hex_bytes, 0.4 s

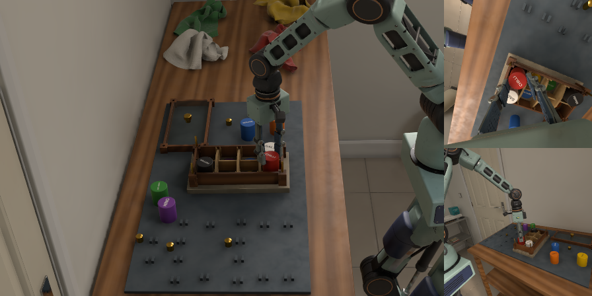R 52 1150 1486, 0 100 0, -83 0 -55, 44. Base. Camera 1261, -4 60 80, 100 7 0

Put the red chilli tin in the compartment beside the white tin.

7F58038B58088057FF92A800800800
